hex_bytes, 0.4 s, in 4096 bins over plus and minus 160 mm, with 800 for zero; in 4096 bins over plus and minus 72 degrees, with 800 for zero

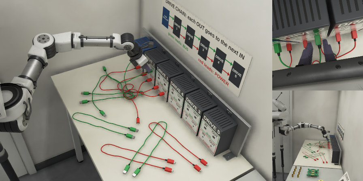R 65 924 1177, 44 87 24, 49 0 -87, 27. Base. Camera 1053, 1 68 74, 100 -1 0

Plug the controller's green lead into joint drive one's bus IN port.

6025317379298025F89A8800800800
